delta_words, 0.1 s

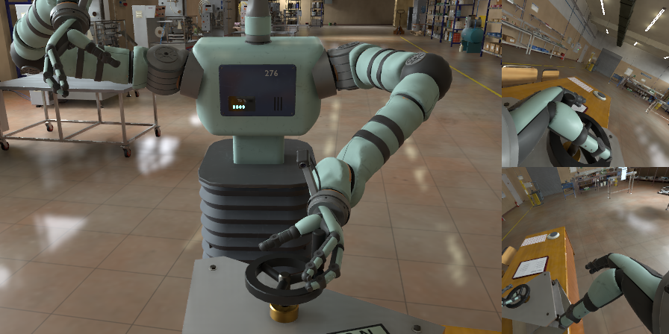R -263 100 760, 69 63 -35, -64 30 -71, 81, tips 13 -10 103, 18 89 104, 3 90 105. L 46 314 532, -81 30 -51, -54 0 84, 81, tips 13 10 103, 18 -87 105, 4 -89 105. Camera 601, 0 33 95, 100 1 0

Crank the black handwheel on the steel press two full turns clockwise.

R left 1 L right 15 up 10 away 10 tipaway 0t500500500i500497499m500500500
